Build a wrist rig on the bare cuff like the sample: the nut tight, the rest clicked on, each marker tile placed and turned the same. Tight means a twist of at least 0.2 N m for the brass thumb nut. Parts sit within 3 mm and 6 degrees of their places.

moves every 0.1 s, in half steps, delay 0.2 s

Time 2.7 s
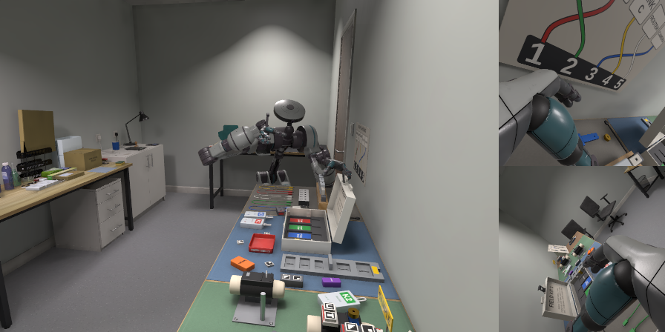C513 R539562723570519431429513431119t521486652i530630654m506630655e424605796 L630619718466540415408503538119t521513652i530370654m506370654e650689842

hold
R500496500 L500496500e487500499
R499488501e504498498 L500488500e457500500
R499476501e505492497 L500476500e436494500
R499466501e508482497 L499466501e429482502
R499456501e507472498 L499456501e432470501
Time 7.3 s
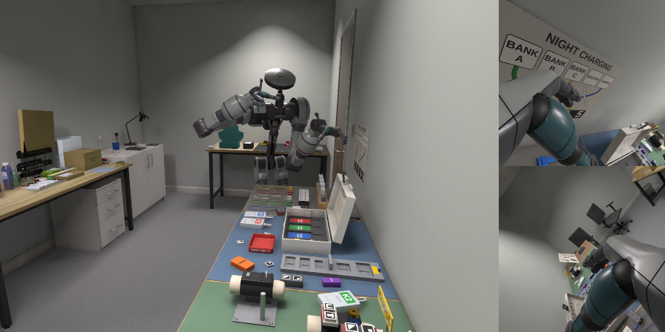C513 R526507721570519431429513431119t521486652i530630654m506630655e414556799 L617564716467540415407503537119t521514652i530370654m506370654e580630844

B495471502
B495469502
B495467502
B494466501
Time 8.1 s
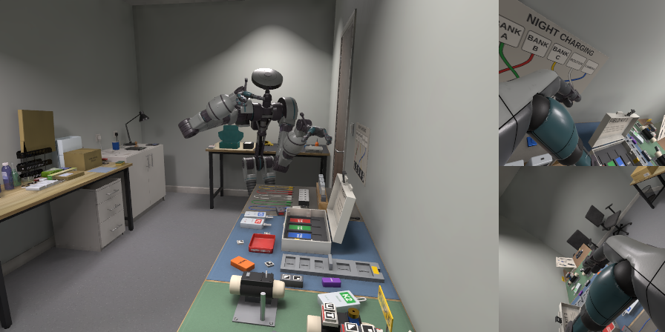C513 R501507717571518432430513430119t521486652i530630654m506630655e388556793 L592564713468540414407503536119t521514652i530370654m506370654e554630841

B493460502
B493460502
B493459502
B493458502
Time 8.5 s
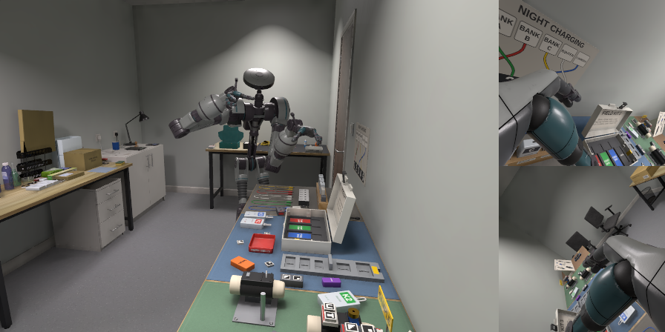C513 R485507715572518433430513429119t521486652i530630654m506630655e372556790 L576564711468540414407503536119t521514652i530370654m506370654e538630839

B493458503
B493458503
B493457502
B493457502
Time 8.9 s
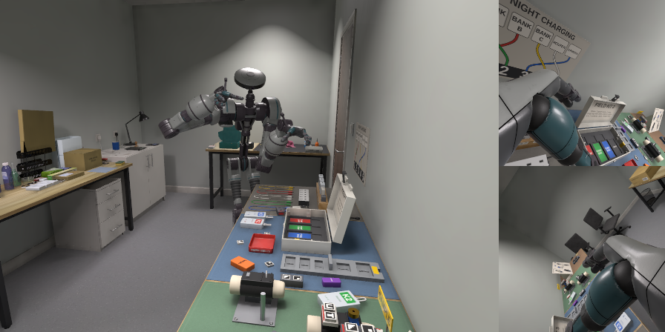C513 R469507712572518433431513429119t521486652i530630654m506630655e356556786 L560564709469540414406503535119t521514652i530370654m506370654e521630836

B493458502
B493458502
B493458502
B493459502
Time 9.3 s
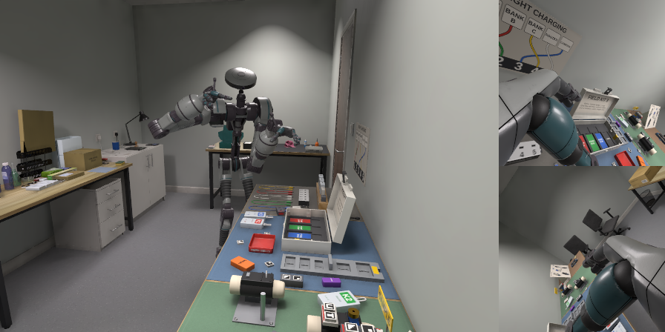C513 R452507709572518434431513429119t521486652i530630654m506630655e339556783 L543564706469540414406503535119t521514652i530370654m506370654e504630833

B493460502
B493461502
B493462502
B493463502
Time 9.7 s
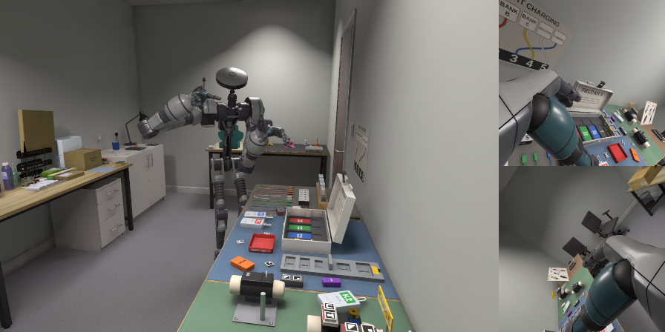C513 R437507706573518434432513428119t521486652i530630654m506630655e323556779 L528564703470540414406503534119t521514652i530370654m506370654e487630830

B494464502
B494466502
B495467502
B495469502
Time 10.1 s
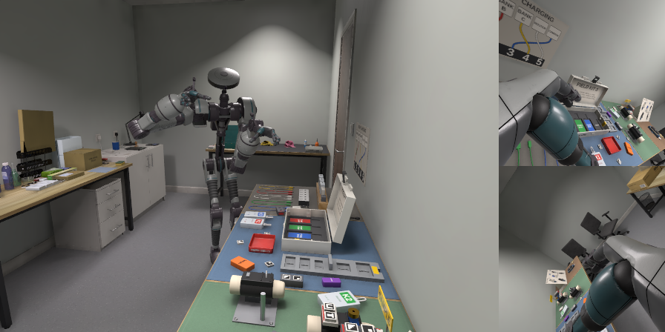C513 R423507703573518434432513428119t521486652i530630654m506630655e308556776 L514564701471540413406503534119t521514652i530370654m506370654e472630828

B495470502
B495472501
B495474501
B496477501
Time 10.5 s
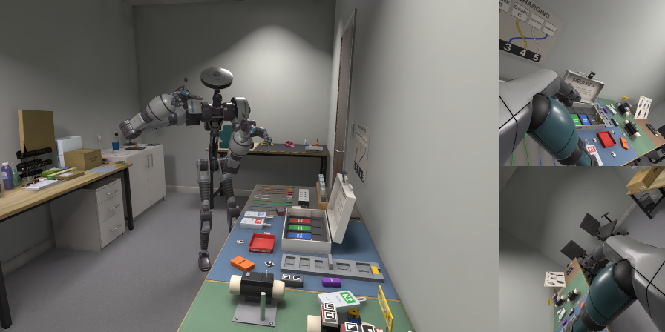C513 R411507700574518435432513427119t521486652i530630654m506630655e296556773 L502564699471540413406503533119t521514652i530370654m506370654e460630826

B496479501
B497481501
B497482501
B498485501
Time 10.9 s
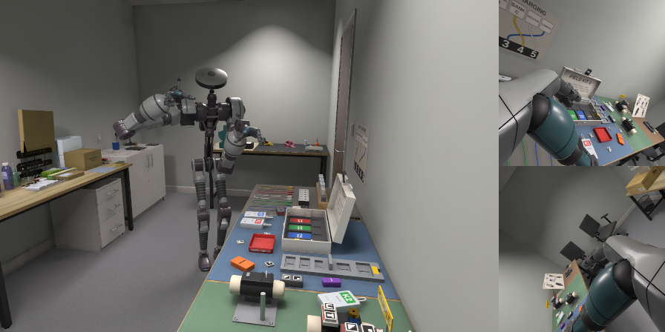C513 R402507699574518435433513427119t521486652i530630654m506630655e288556771 L493564698471540413406503533119t521514652i530370654m506370654e451630824

B498487501
B498490500
B498492500
B499494500
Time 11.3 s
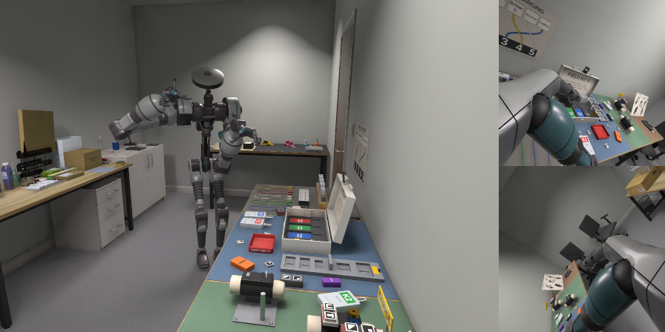C513 R397507698574518435433513427119t521486652i530630654m506630655e282556769 L489564697471540413406503533119t521514652i530370654m506370654e446630823

hold
hold
B501499501
B503497502
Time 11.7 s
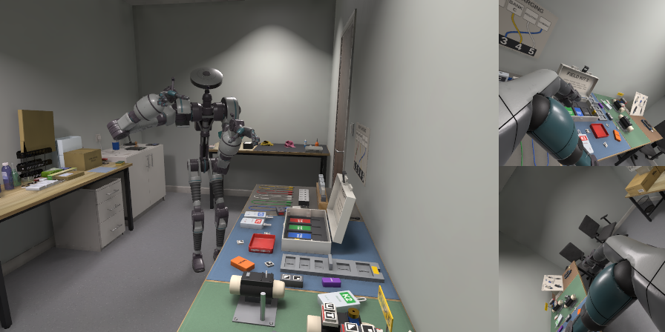C513 R396507697574518435433513427119t521486652i530630654m506630655e281556769 L487564697471540413406503533119t521514652i530370654m506370654e444630823

B505495502
B507493502
B509491503
B511490504
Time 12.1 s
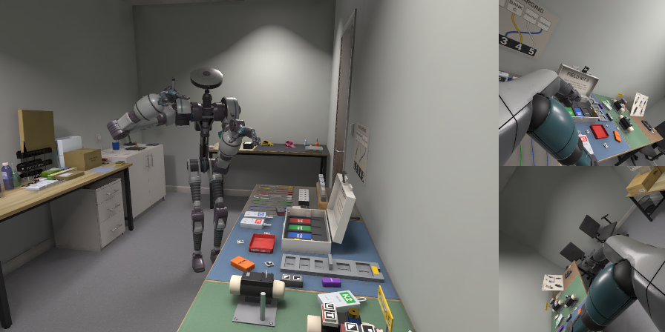C513 R396507695574518435433513427119t521486652i530630654m506630655e281556766 L487564695472540413405503532119t521514652i530370654m506370654e444630821

B513488504
B515487505
B516485506
B518483506
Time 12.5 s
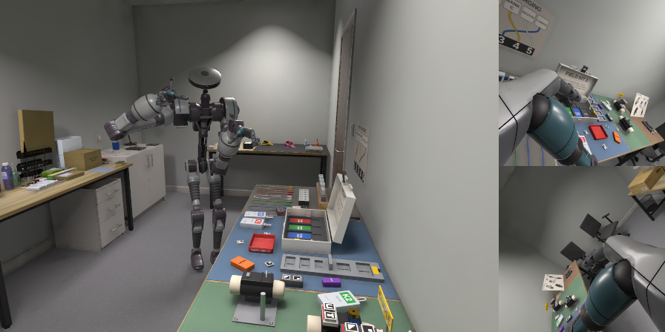C513 R396507689575518436434513426119t521486652i530630654m506630655e279556758 L487564690473540413405503531119t521514652i530370654m506370654e442630815

B520482506
B522480507
B523479508
B525477509
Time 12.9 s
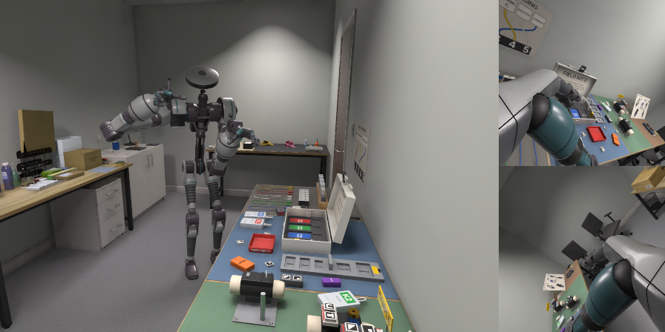C513 R395507678576518438435513425119t521486652i530630654m506630655e278556745 L486564681474540412404503529119t521514652i530370654m506370654e439630805

B526476509
B528474510
B530473510
B531472511
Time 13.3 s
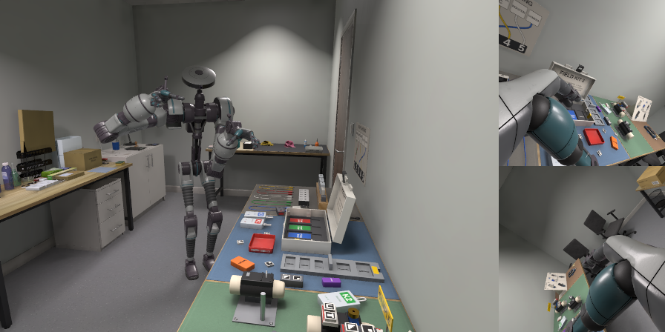C513 R395507664578518440437513423119t521486652i530630654m506630655e276556728 L486564669477540412404503527119t521514652i530370654m506370654e436630792

B532471511
B534469512
B535468512
B536467512
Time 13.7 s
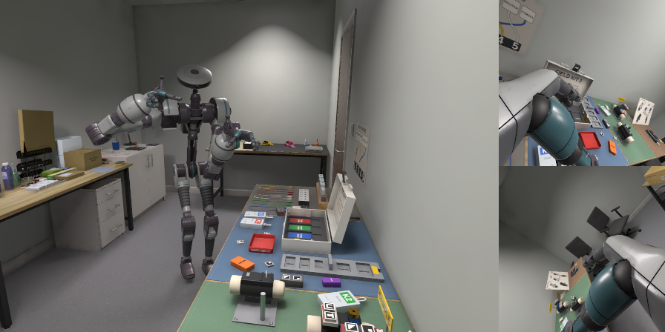C513 R396507647580518442440513421119t521486652i530630654m506630655e274556707 L487564655480540411403503524119t521514652i530370654m506370654e432630777

B538466513
B539465513
B540464514
B541463514
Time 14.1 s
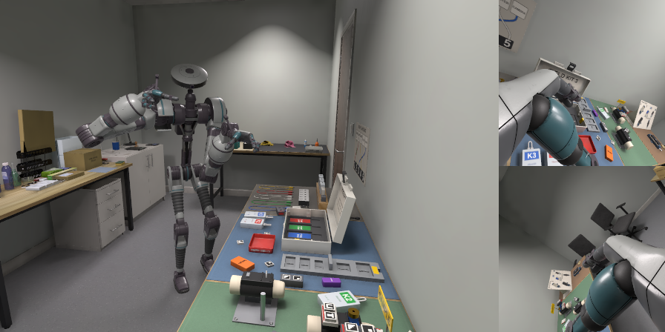C513 R397507627582518445443513419119t521486652i530630654m506630655e273556683 L487564639483540410402503520119t521514652i530370654m506370654e428630758

B542462514
B542461514
B543461515
B544460515
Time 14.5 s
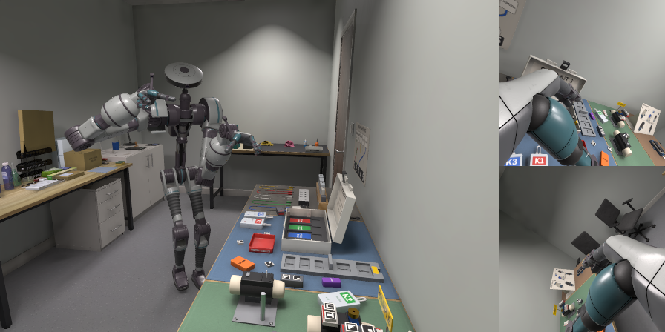C513 R399507605584518449446513417119t521486652i530630654m506630655e273556656 L489564620487540410401503516119t521514652i530370654m506370654e425630737

B545460515
B545459516
B546459516
B546458516
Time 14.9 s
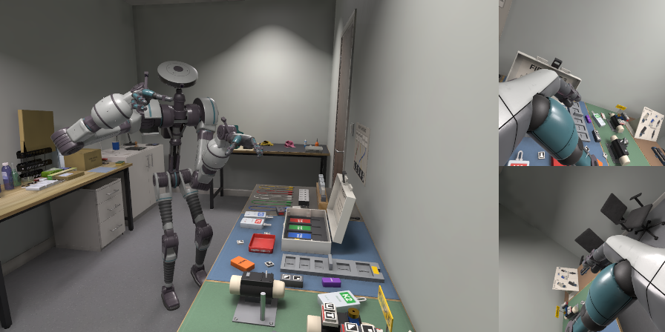C513 R403507579586519453450513414119t521486652i530630654m506630655e274556627 L492564598491540409401503511119t521514652i530370654m506370654e422630715

B547458516
B547457516
B547457516
B547457516
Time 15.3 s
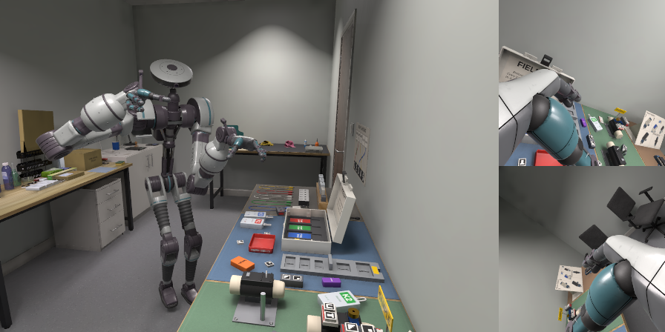C513 R407507557588518456454513412119t521486652i530630654m506630655e277556596 L495564580495540409400503507119t521514652i530370654m506370654e421630691

B547458516
B547458516
B547458516
B547457516
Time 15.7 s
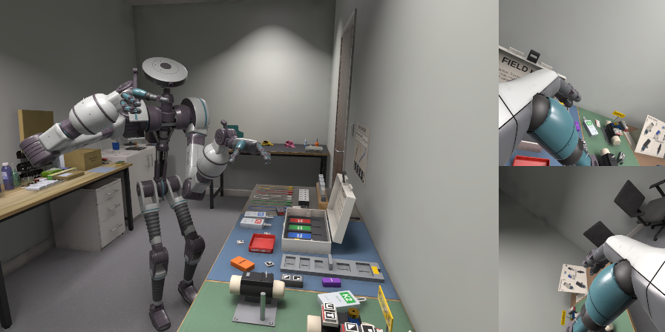C513 R412507533590518461458513410119t521486652i530630654m506630655e281556566 L499564560499540409400503502119t521514652i530370654m506370654e420630667

B547458516
B546458516
B546459515
B545459515
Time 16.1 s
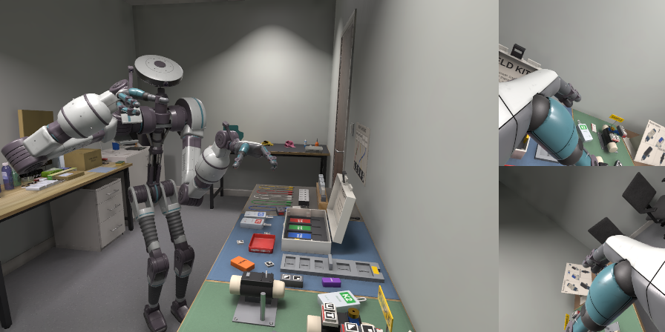C513 R419507509592518465462513408119t521486652i530630654m506630655e286556536 L505564540503541409400503498119t521514652i530370654m506370654e421630644

B545460515
B544460515
B543461515
B542461515
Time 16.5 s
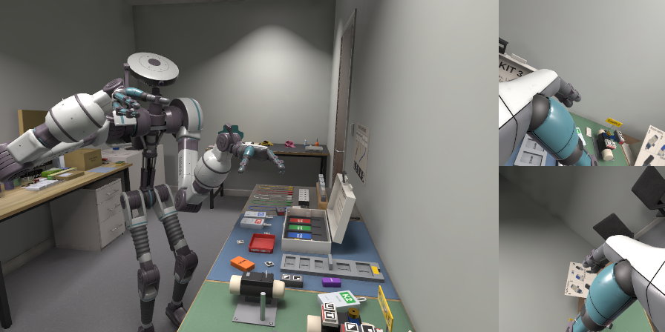C513 R427507486593518469466513407119t521486652i530630654m506630655e293556508 L511564521507540409400503493119t521514652i530370654m506370654e422630621

B542462514
B541463514
B540464514
B538465513
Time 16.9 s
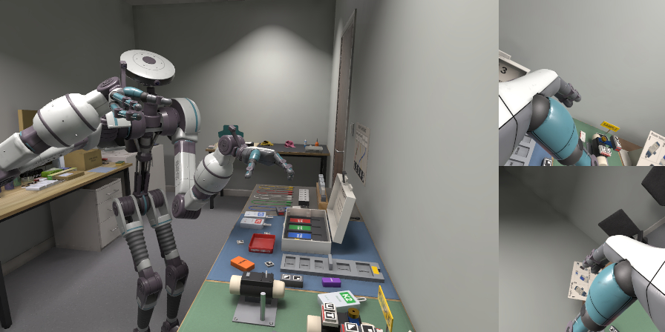C513 R434507466594518473470513405119t521486652i530630654m506630655e300556481 L517564504511540409401503489119t521514652i530370654m506370654e425630600

B537466512
B536467512
B535469512
B534470512
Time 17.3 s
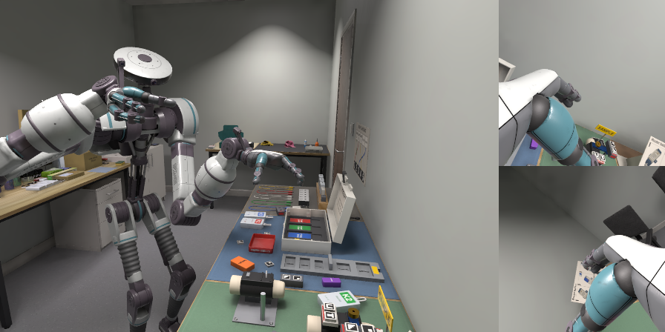C513 R442507447595518476474513404119t521486652i530630654m506630655e307556458 L523564488514540410401503486119t521514652i530370654m506370654e427630581

B532471511
B531472511
B529473510
B528474510
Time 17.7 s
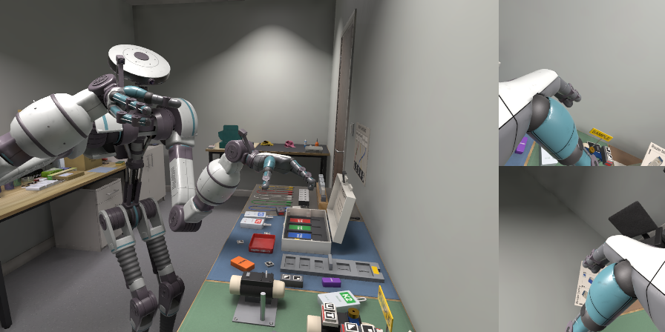C513 R450507431596519479477513404119t521486652i530630654m506630655e314556438 L530564475517541410402503482119t521514652i530370654m506370654e431630565

B526476509
B525478508
B523479508
B521480507
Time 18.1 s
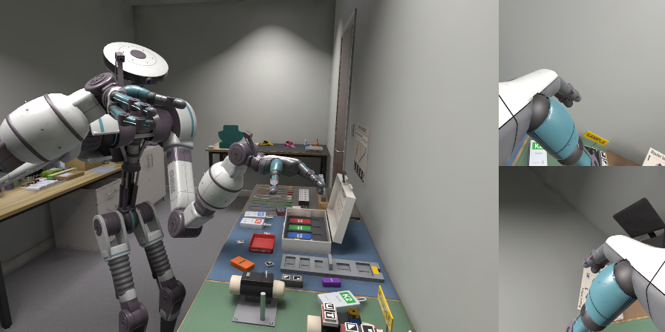C513 R456507419597518482480513403119t521486652i530630654m506630655e321556421 L535564465520541411402503480119t521514652i530370654m506370654e433630552

B519482507
B518484506
B516485506
B514487505
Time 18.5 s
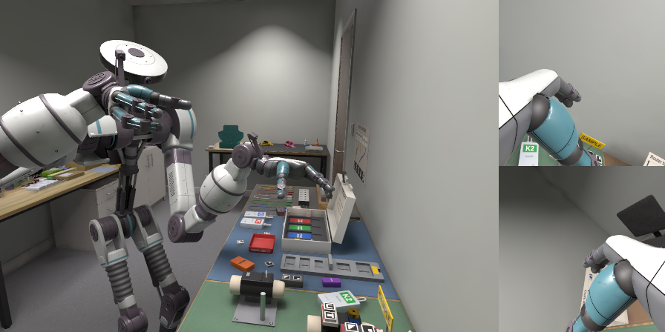C513 R461507409597518484482513403119t521486652i530630654m506630655e326556409 L539564457522541411403503478119t521514652i530370654m506370654e436630542

B512489504
B511490503
B509492503
B507494503
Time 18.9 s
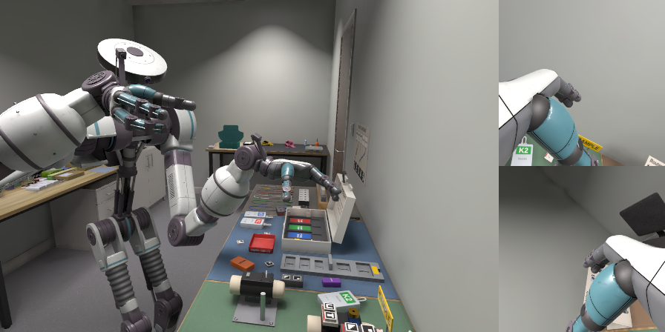C513 R465507403597518485483513402119t521486652i530630654m506630655e329556402 L542564452523540411403503477119t521514652i530370654m506370654e437630535

B505496502
B503497501
hold
hold
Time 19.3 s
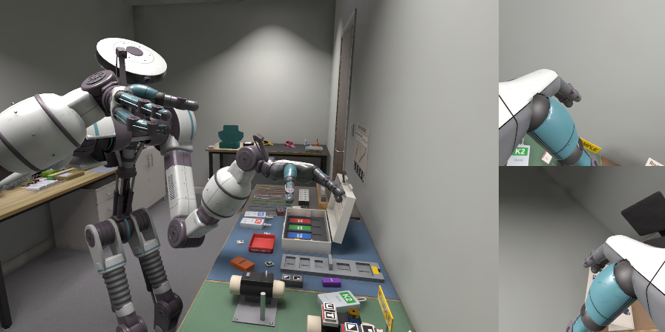C513 R466507401597518486483513402119t521486652i530630654m506630655e330556398 L543564450523541412403503476119t521514652i530370654m506370654e438630533

hold
hold
hold
hold
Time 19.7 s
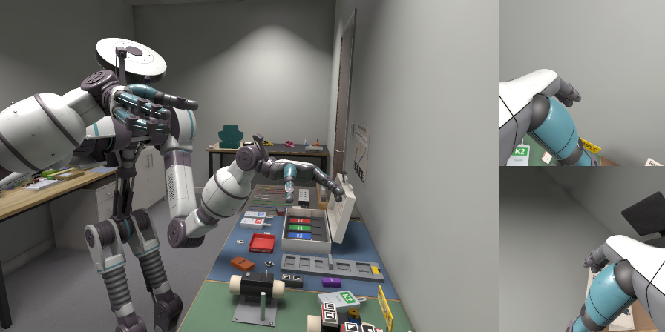C513 R466507401597518486483513402119t521486652i530630654m506630655e330556398 L543564450523540412403503476119t521514652i530370654m506370654e438630533

Li499500500m500502500
Li497500500m500524498
Li494500500m500554482
Li493500499m502565454
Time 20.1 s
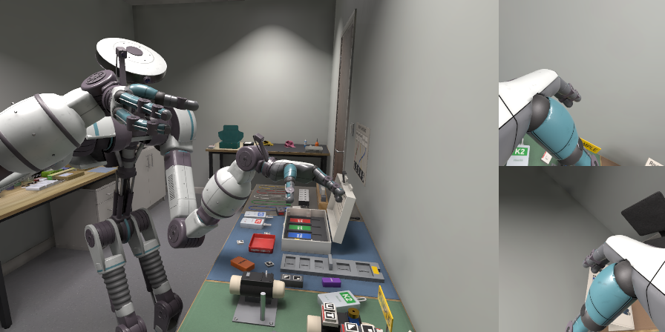C513 R466507401597518486483513402119t521486652i530630654m506630655e330556398 L543564450523540412403503476119t521514652i529370654m506378654e438630533

Lm503546449
Lm502519465
hold
Lm500501492
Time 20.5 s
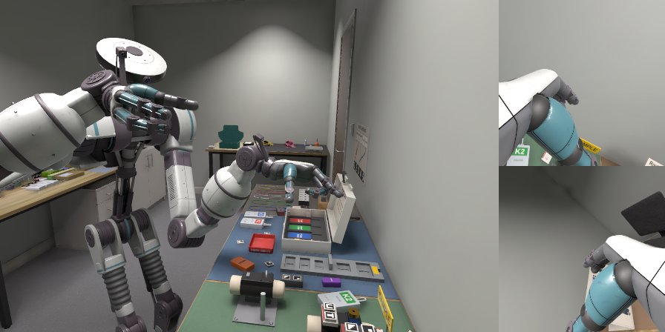C513 R466507401597518486483513402119t521486652i530630654m506630655e330556398 L543564450523540412403503476084t521514652i522374654m508445601e438630533

Li500501500
L505504497506500500500t500497501i500504501e522500509
L512510492516500500500t500493501i500506500e552500522
L523524486526500501500t500490501i499506499e589498538
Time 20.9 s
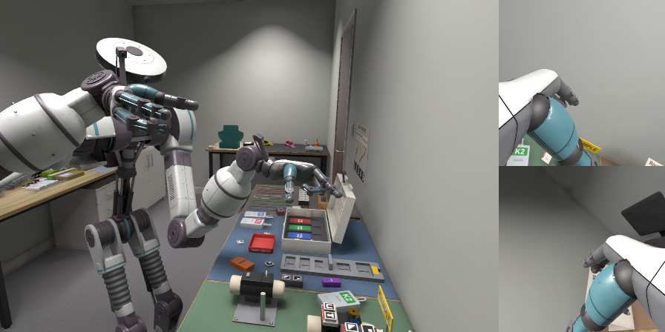C513 R466507401597518486483513402119t521486652i530630654m506630655e330556398 L543564450523542412403503476080t521513652i522380656m508446594e439630533

L537540479533500502500t500490501i500507499e614492550
L545554476538500502500t500490500i500508499e624486556
L545558473540502500500t500490500i500509500e622474555
L542562473540502500500t500490499i500510495e617466552
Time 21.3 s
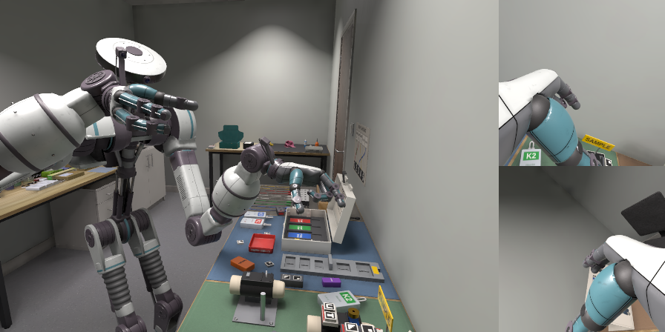C513 R466507401597518486483513402119t521486652i530630654m506630655e330556398 L550572446524560423403508477063t522500654i522389655m508446593e460628542

L541562475540502500500t500491499i501510490e612456548
L538564475540502500500t500491493i502509485e605448542
L538564475538504499500t502489486i502507488e598442534
L538568475538506499500t502490483i501503492e589438526
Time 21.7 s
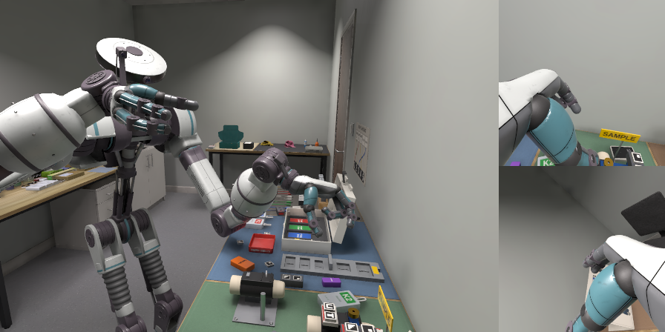C513 R466507401597518486483513402119t521486652i530630654m506630655e330556398 L558586442524579443403515480042t522487651i523404644m508446593e483620552

L537570476538506499500t501495490i501502496e573440514
L534568477537508498500t500497496i500499500e548450500
L531570477534514495500t500495499i501505499m500500498
L530572478526522491500t500500498i500501499m500500499
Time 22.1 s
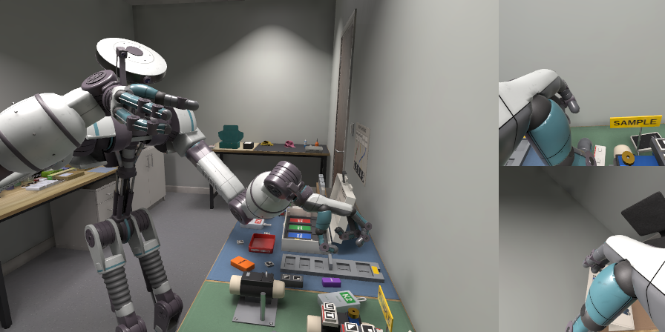C513 R466507401597518486483513402119t521486652i530630654m506630655e330556398 L566601438524591466403521488030t524477636i524407636m508446593e498608555

L530572481516530490500t500500501i500501499
L529574483511536494500t500501498m500500501
L532574485508538497500i500499500e515502535
L530574484510534504500e518490519
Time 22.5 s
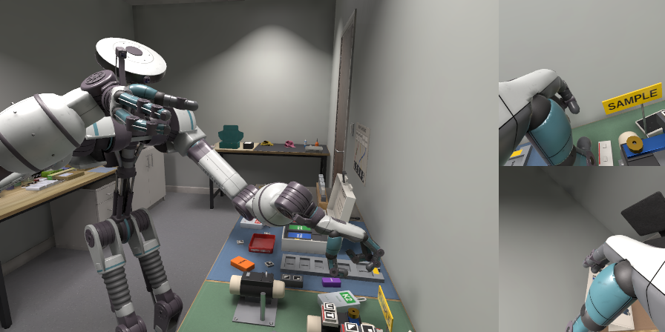C513 R466507401597518486483513402119t521486652i530630654m506630655e330556398 L573617435524594476404527510028t524476635i525409635m508446593e501607557

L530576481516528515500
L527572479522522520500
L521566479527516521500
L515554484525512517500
